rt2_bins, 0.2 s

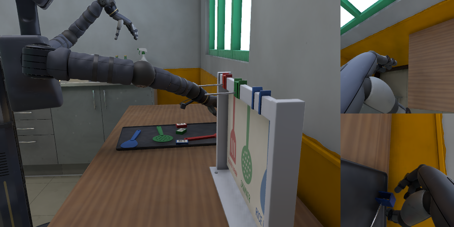R 820 -222 44, 42 -49 -76, 84 53 12, 20, tips 15 22 124, 15 71 126, 6 43 74, -10 40 66, -21 39 59. L 528 308 438, 0 0 -100, -100 0 0, 96, tips 15 12 123, 21 -106 124, 4 -106 125, -13 -107 122, -28 -104 102. Base. Camera 59 -1209 377, 42 87 -24, 90 -44 -3

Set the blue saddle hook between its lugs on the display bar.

0 128 128 123 128 128 128 201 128 128 128 128 128 128 128 128 128 128 128 128 128 128 128 128 128 128 128 128 128 0 128 128 128 128 128 128 128 128 128 128 128 128 128 128 128 128 128 128
